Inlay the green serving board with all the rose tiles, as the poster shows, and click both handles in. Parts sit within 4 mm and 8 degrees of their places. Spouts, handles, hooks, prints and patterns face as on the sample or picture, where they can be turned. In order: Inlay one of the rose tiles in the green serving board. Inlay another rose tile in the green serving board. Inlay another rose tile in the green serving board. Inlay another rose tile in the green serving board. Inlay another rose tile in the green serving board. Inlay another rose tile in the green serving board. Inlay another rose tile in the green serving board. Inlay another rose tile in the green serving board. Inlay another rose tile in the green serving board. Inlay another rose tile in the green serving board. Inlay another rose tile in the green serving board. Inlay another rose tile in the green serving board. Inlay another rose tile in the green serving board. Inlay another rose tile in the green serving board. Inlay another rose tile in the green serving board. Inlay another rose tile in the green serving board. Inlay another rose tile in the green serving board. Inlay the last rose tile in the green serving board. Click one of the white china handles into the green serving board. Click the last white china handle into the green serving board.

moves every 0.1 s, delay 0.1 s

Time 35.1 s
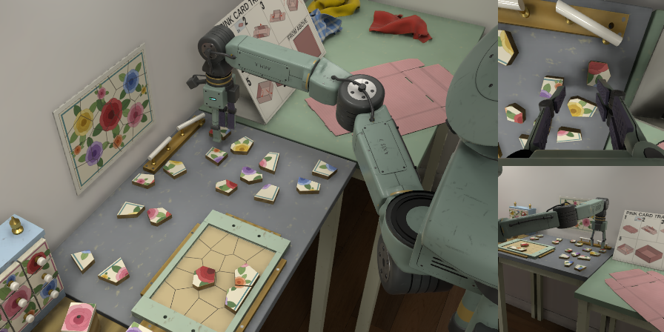C543 R480733544501600499540501592053e550680490

R496502510
R497500503
hold
R499500500
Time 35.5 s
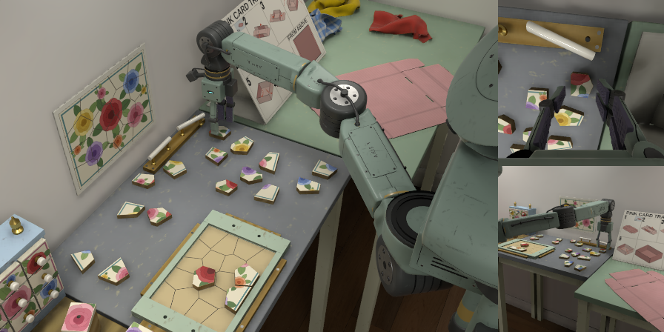C543 R479734548500600500541500591053e547681489

hold
R500500500500501500500
hold
hold
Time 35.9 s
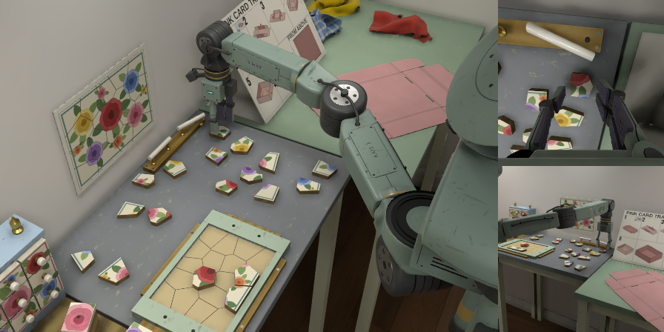C543 R479734548500600500541500591053e547681489

R499504501500501500496
R499508501500503500500
R499510501
R500509501
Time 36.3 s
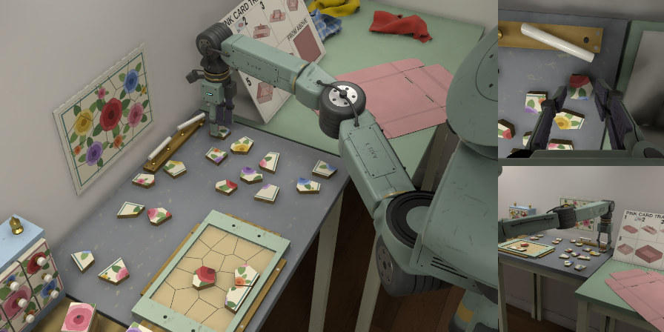C543 R479736548500600500544500590049e547682490

R500507501500501500500
R500505500
hold
hold
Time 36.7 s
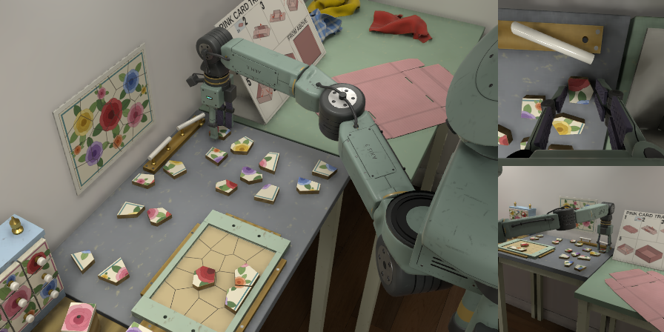C543 R479738548500600500545500590049e547683490

hold
hold
R500500500500500500486
hold
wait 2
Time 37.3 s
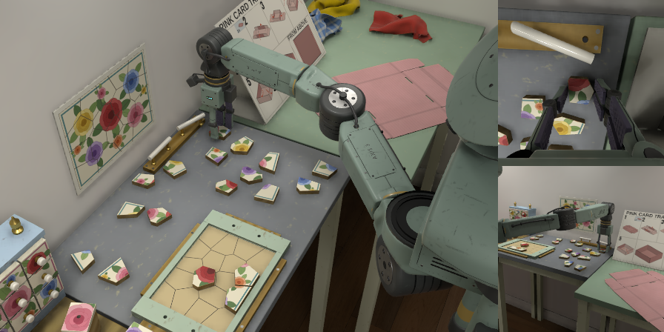C543 R479738548500600500545500590041e547683490

hold
hold
R500500500500500500494
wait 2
R500494500
R500488499
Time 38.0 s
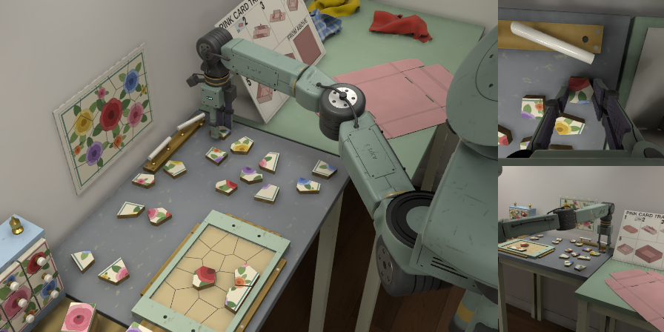C543 R479738548500600500545500590040e547683490

R500481496500499500500
R500479489500498500500
R500481474500495500500
R501487456500491500500
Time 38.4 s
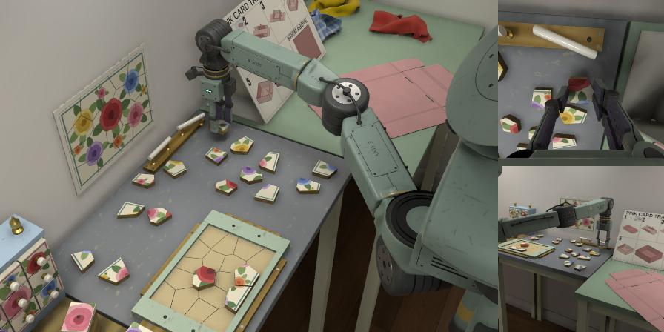C543 R479730543500600500542500591040e551678490

R501494443499484500500
R501498436499478500500
R501500433499471500500
R501500431499464500500
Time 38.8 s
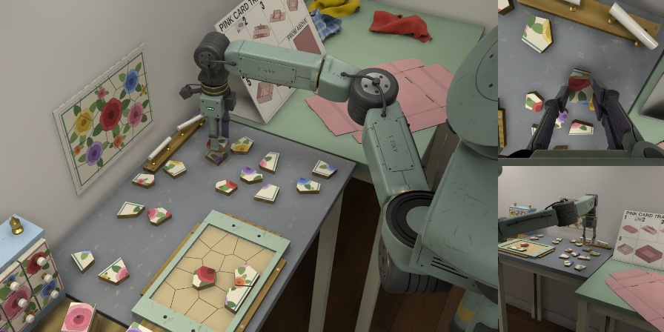C543 R479728518500600502513498599040e565673490

R501500431498459500500
R500500433498456499500
R500501431499454499500
R500501431499454500500
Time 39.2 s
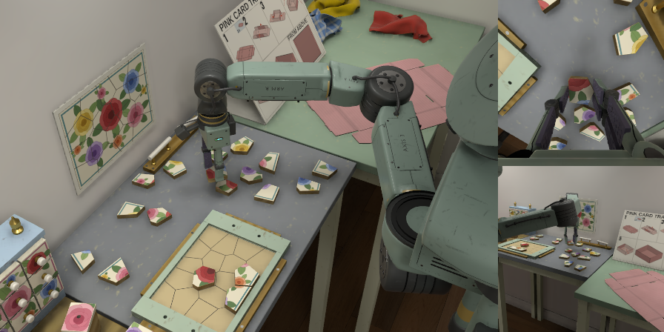C543 R479728490500600501454499589040e569673490

R501501430499457500500
R501501432499461499500
R500502432499466499500
R500504433498473500500
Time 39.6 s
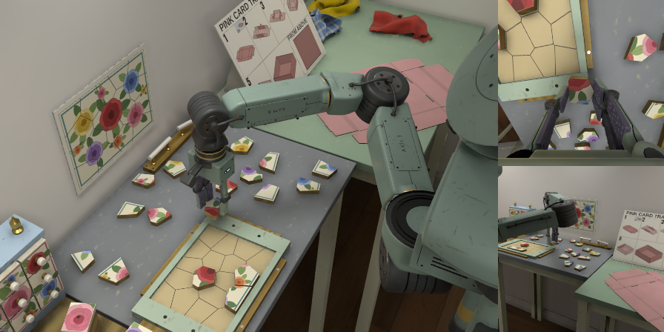C543 R479729462500600501414499550040e564673490

R500505439498481500500
R500505446499487500500
R500504463499492500500
R500502479499496500500
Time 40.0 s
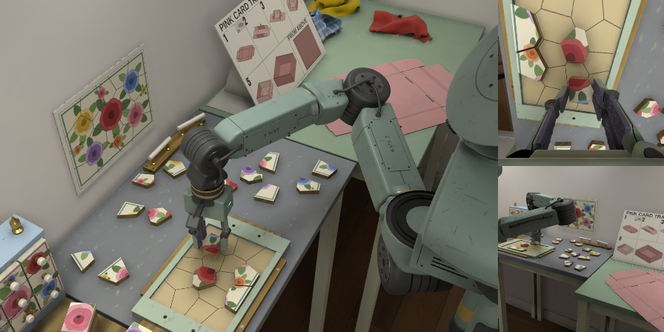C543 R478730440500600501405500531040e555673489

hold
R500500498
R500500500500500500500
hold
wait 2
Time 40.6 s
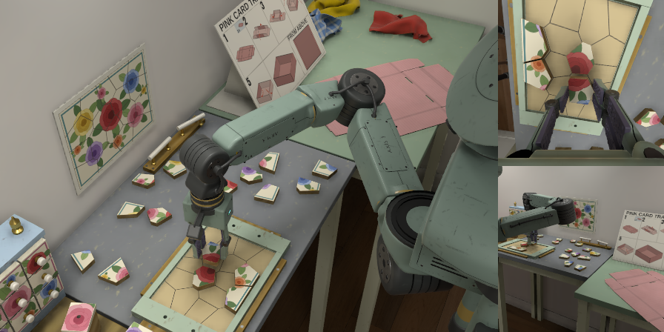C543 R478731439500600500405500530040e554673489

hold
R500501500
R500503500
R500505500
R500506500
R500507500
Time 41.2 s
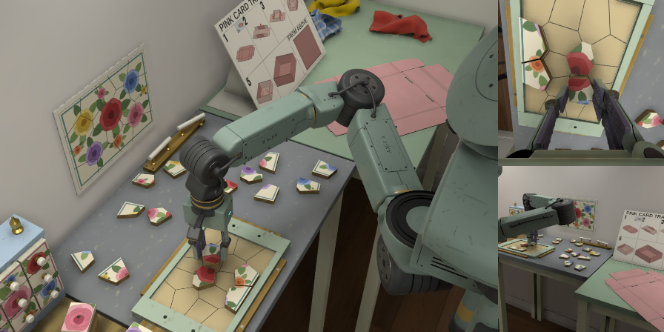C543 R479732439500600500405500530040e554674489

R500507500
R499506500
R500505500
R500503500
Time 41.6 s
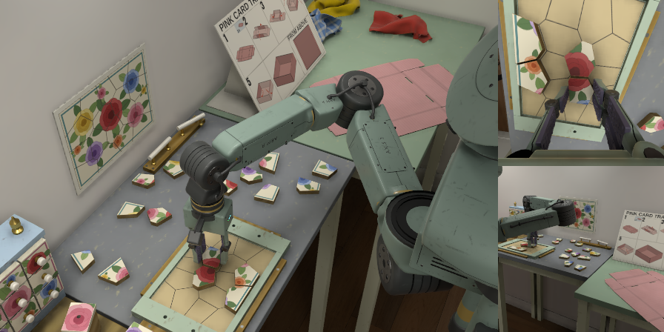C543 R478735439500600500405500530040e553675489

hold
hold
R500500500500500500520
hold
hold
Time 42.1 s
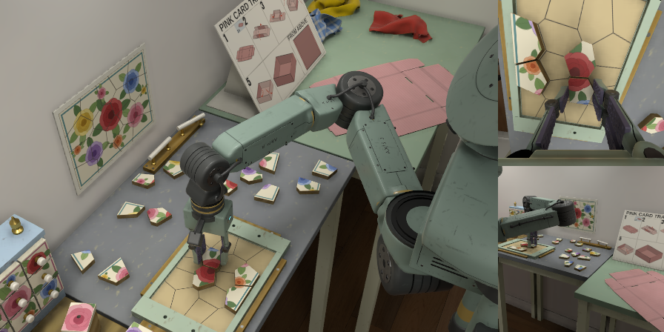C543 R478735438500600500405500530042e553675489

hold
hold
hold
R500498500
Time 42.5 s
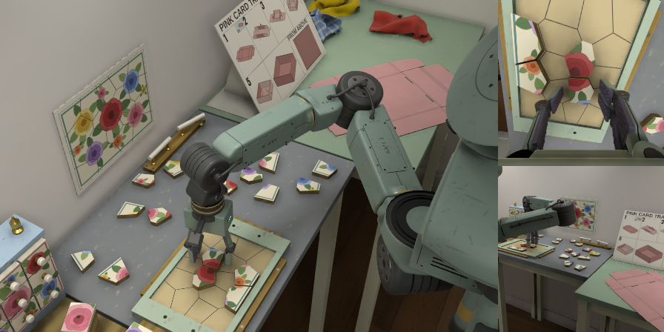C543 R478735438500600500405500530061e553675489

R500494500
R497490500500501500500
R493488500
R480489500500505500500
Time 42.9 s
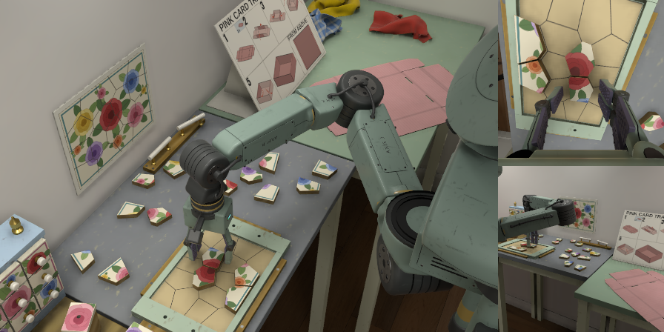C543 R478732439500600500405500531061e552674489

R463493500500510500500
R447497499500516500500
R438500499499523500500
R432500499499530501500
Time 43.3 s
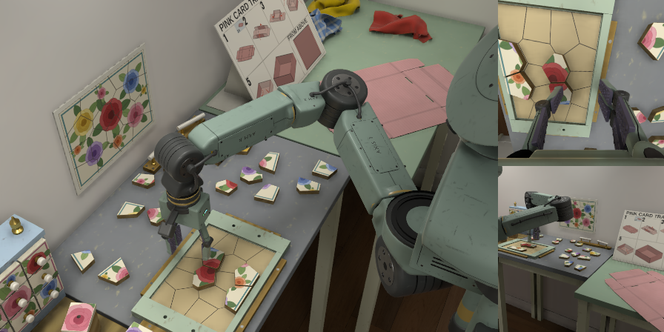C543 R461730439500600499411501546061e536672483

R432501499499534502500
R431503499500535502500
R431506500500533502500
R436508500500527502500
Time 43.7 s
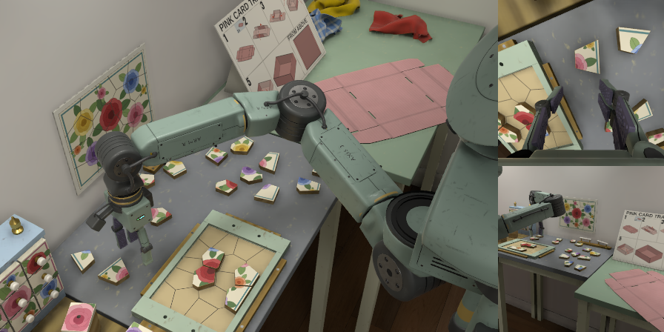C543 R433730439500600498442501582061e515673471

R440508500501521502500
R453507500501515502500
R471505499501508502500
R486503500
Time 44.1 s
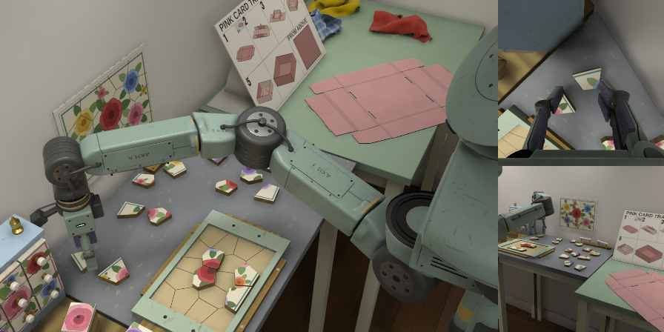C543 R411733439498600498467501594061e500677458

R495501501
hold
hold
R500500500
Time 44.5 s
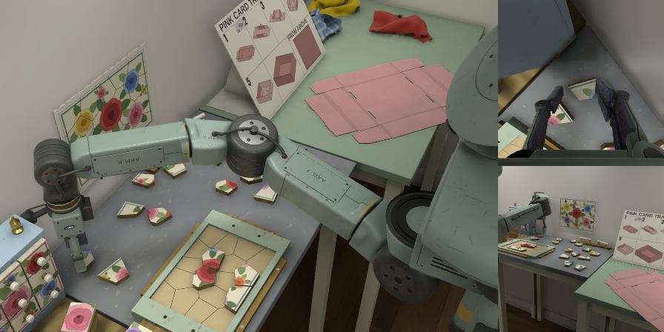C543 R409734439497600499467500595061e500677457

hold
hold
R499504500
R499508501
R499511501
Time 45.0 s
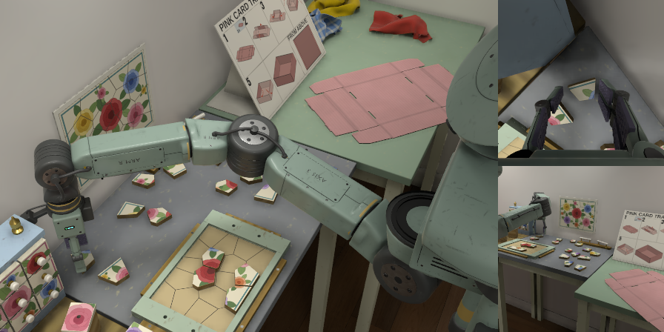C543 R409735439497600499467500595061e499678457

R499510500
R500507500
R500504499
hold
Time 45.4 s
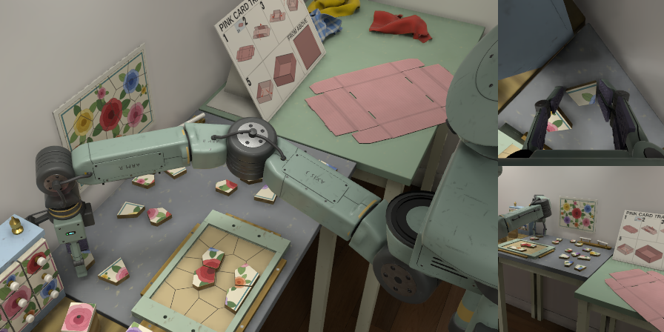C543 R409738439497600499467500595061e499680457

hold
hold
R500500501500500500486
hold
hold
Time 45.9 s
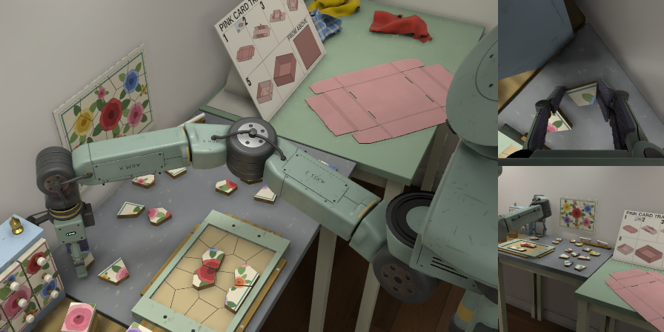C543 R409738439497600499467500595054e499680457

hold
hold
hold
R500500499500500500494
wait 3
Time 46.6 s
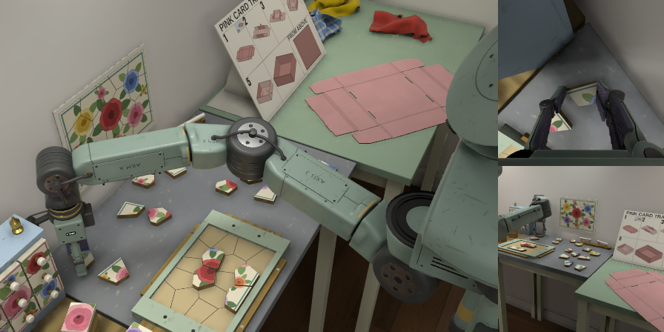C543 R409738439497600499467500595052e499680457

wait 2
R500494501
R500488501
R503481500500501500500
R508479500500503500500
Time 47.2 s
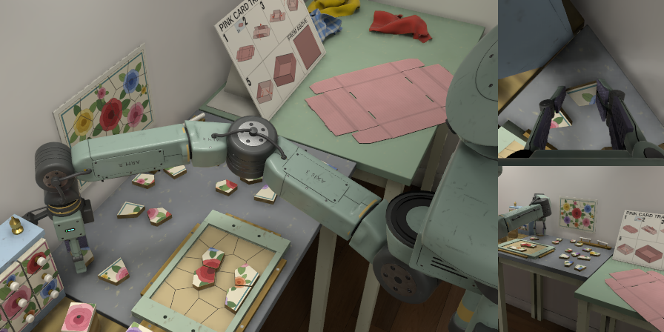C543 R409734439497600499468500595052e500678457

R520481503500509500500
R533487505500515500500
R548494507500524500500
R559498508499532499500
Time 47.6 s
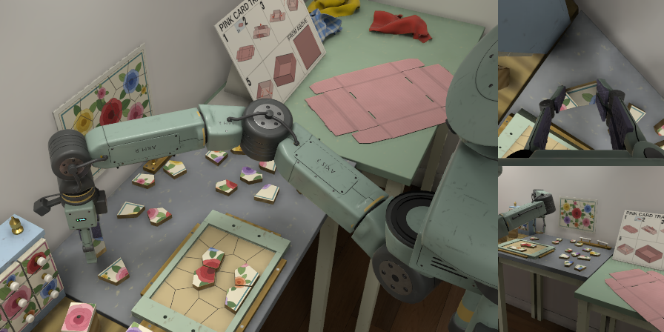C543 R422728441496600501489499599052e511671467

R565500509499539499500e552489537
R568501509499543499500e554497535
R567503509499541499500e553502531
R565505509499538499500e552506527
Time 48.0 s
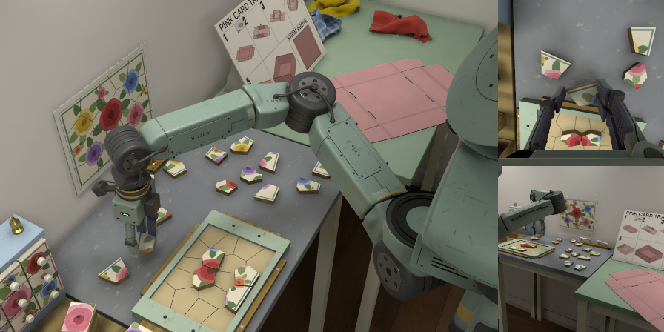C543 R449729444496600502543500590052e533668481

R556505507499530499500e544503519
R544505506500522498500e536501513
R527504504500513498500e522498506
R513503502499506499500
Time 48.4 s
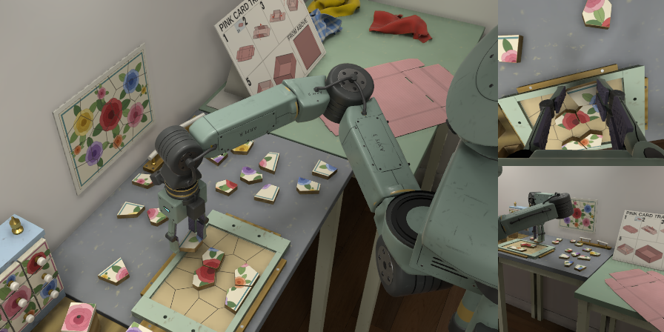C543 R467730446497600503571500571052e549668486

R505501500
R501500500500501500500
hold
hold
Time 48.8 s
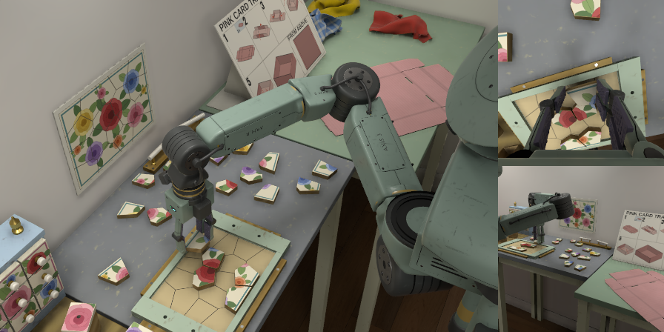C543 R468731446498600503572500569052e550668486

R500500500
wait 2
R500501500
R500503500
R500505500
R500506500
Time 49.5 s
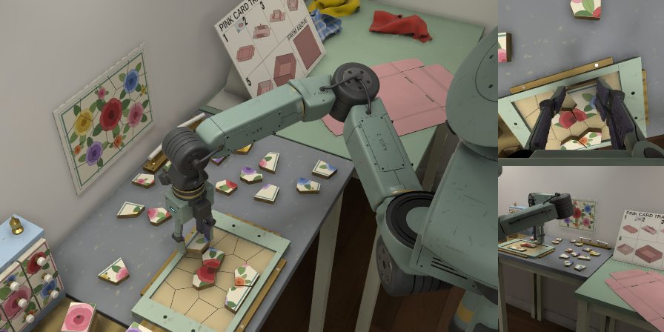C543 R468732446498600503572500569052e550669487

R500507500
R500507500
R500506500
R500505500
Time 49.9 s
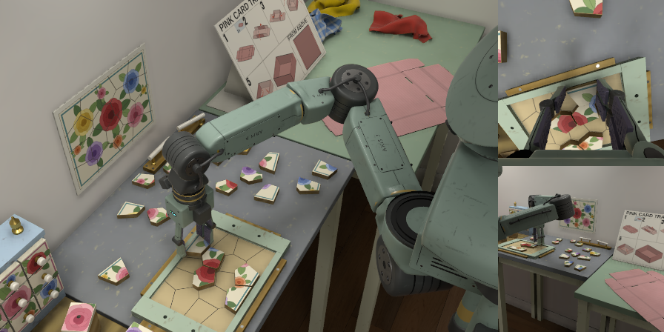C543 R468734446498600503572500569052e550670487

R500503500
hold
hold
R500500500500500500510
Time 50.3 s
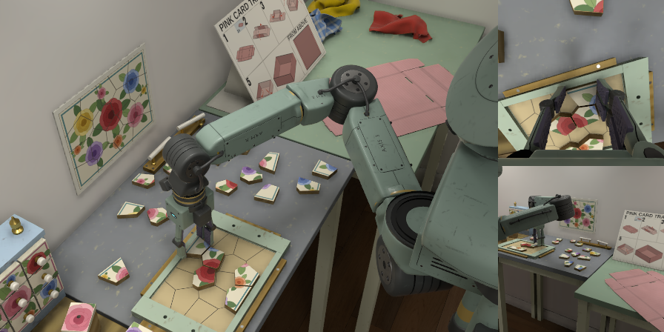C543 R468735446498600503572500569052e550670487

R500500500500500500507
hold
hold
R500498500
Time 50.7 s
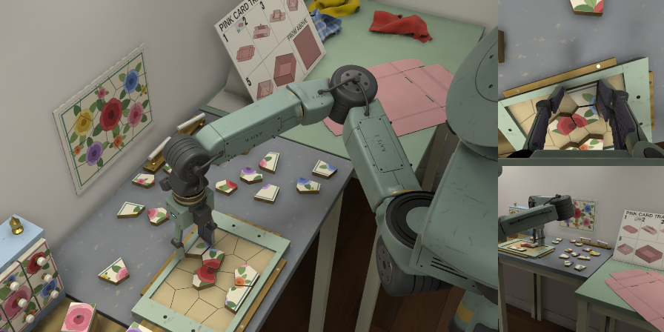C543 R468735446498600503572500569059e550670487

R500494500
R502490502
R506488505
R515489514500499500500
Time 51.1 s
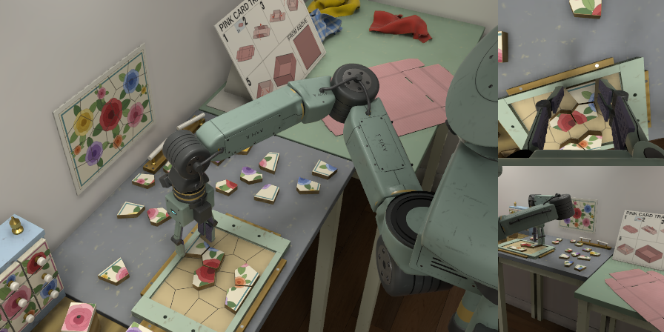C543 R469732447498600503572500569059e551669487

R528493526
R539496537500499500500
R546499542499498499500
R548500545
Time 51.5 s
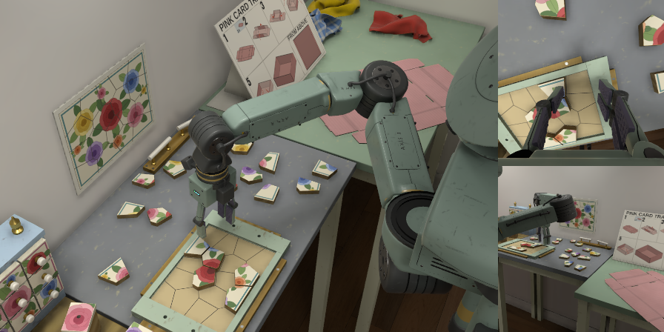C543 R484730460497600502571500571059e571669489

R550501546499497499500
R549500545500497499500
R550500547500496498500e555515492
R549500546500496498500e550514489
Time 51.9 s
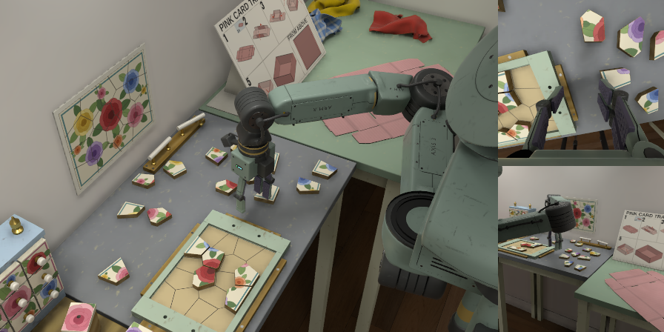C543 R505730479498600501567500574059e596675487

R549501546499497499500
R550503546499497499500
R550505546
R546507544500498499500
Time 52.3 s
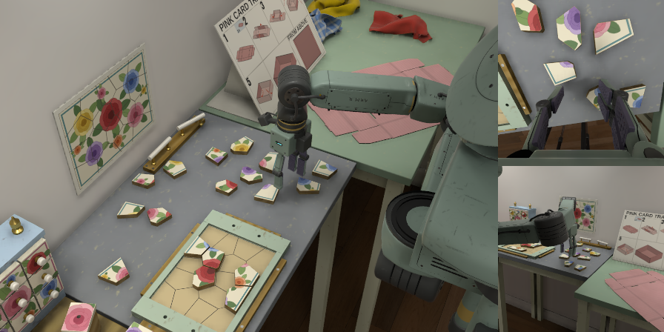C543 R526731497499600500564501577059e614680480

R544508542
R535506532501499499500
R521504520
R509502509
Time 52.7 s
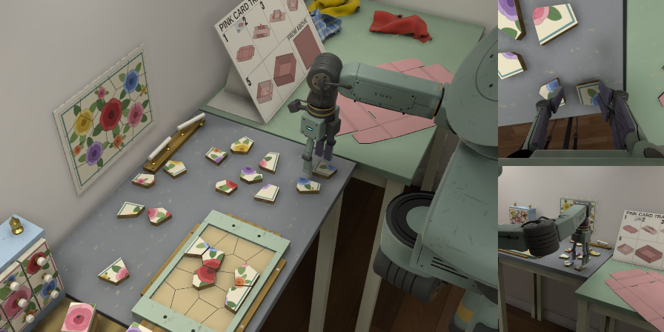C543 R541733511499600500563501578059e623683475

hold
R501500501
hold
hold
hold
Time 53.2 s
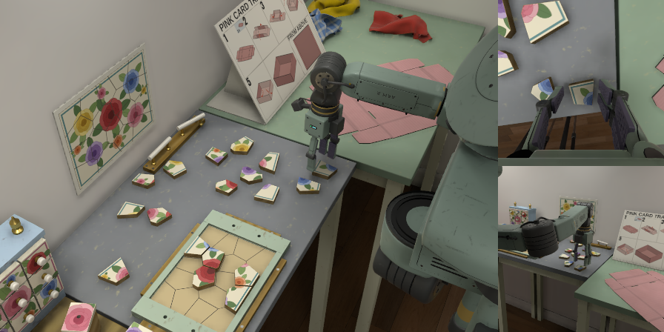C543 R541733512500600500563500578059e623683475

R500504500500500500496
R500508501
R500511501
R500510500
R500507500
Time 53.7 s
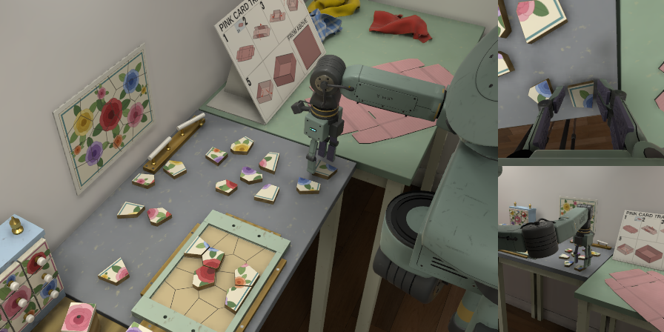C543 R541737512500600500563500578055e624685475

R501504500
hold
hold
hold
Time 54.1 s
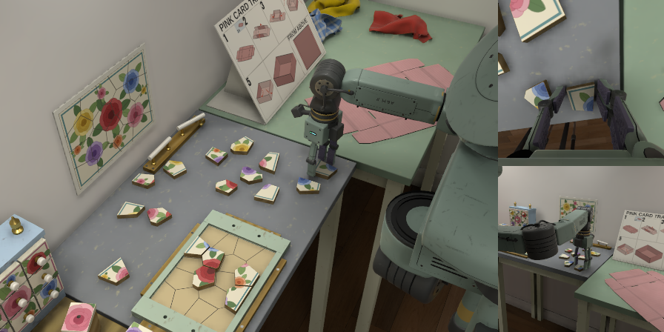C543 R542738512500600500563500578055e624686475

R499500500500500500486
hold
R500500500
hold
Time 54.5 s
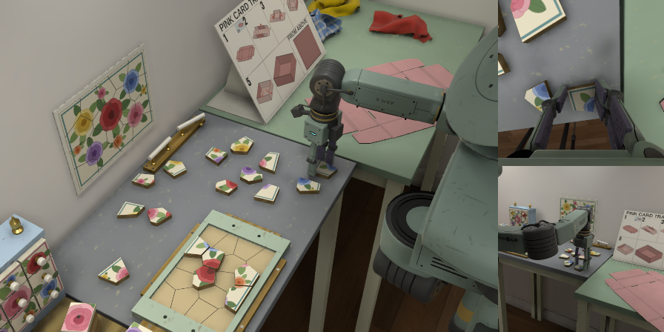C543 R541738512500600500563500578047e624686475

hold
R500500500500500500493
R500500500500500500504
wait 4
R500494500
R499488500
R497481497500501500500
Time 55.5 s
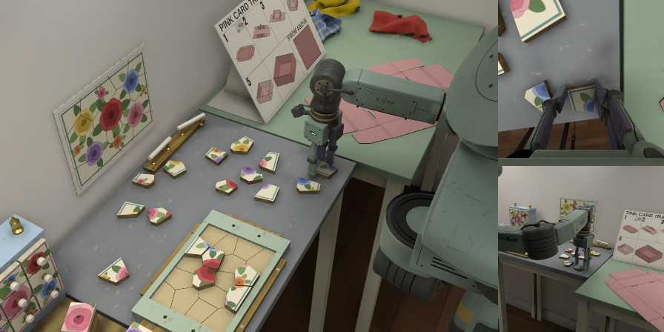C543 R541737512500600500563500578047e624685475

R492479493500504499500
R480482483500511499500
R468488472499518500500
R457493462500528500500
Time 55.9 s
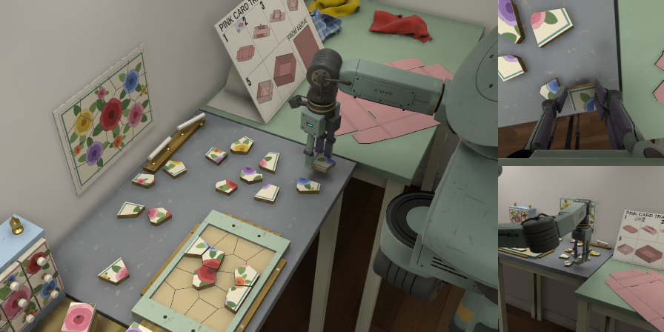C543 R536729507500600500571500570047e619678477

R452497458500536500500
R450500455500542500500e462480514
R449501455500546501500
R450501456500546501500e454484512
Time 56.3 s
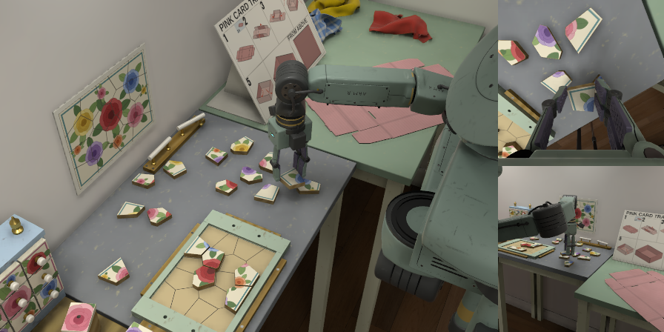C543 R516728490501600500597499526047e603669483

R449501455500547501500e448492513
R449503456500544501500e445505515
R450504457500541501500e443504511
R454505460499535501500e445497504
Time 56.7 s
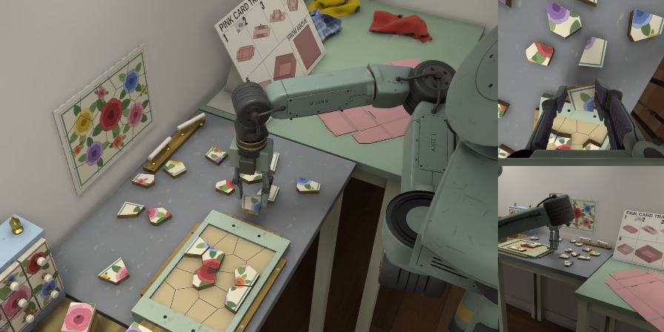C543 R494729472501600500593500462047e580668488

R462504466500526501500e454491498
R474503477500516501500
R486502488500508501500
R495500496
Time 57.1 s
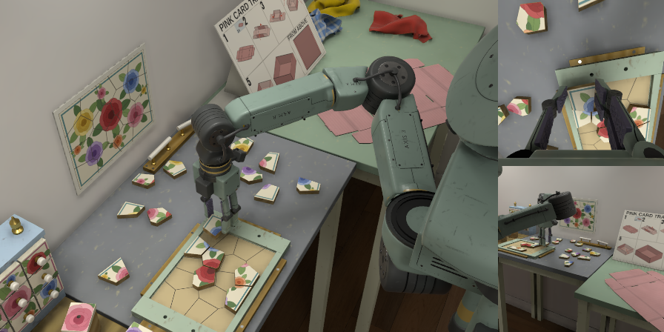C543 R480731459500600500576500435047e566665488

hold
hold
hold
hold
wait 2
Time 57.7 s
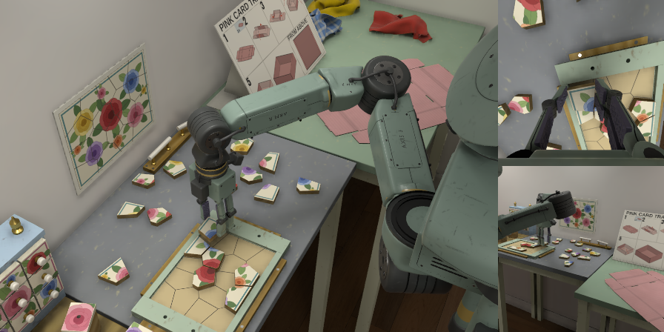C543 R480731459500600500575500434047e565665488

R500502500
R500504500
R500505500
R500505500
R500507500
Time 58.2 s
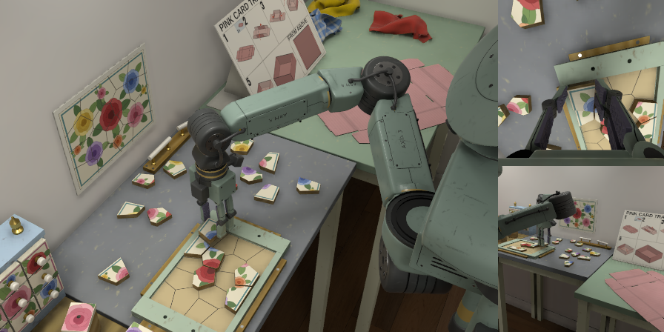C543 R480732459500600500575500434047e565666488

R500507500
R500506500
R500505500
hold
